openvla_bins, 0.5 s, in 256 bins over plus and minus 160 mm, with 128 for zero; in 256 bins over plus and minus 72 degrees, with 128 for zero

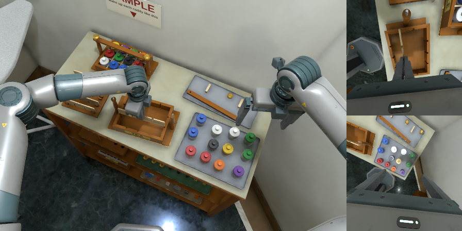R 269 23 848, -4 43 90, 100 8 0, 128. L -127 1 1089, -3 43 90, 30 -86 42, 3. Base. Camera 1087, 3 -43 -90

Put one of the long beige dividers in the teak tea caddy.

128 128 128 128 128 128 255 128 129 130 128 128 128 1 128 128 128
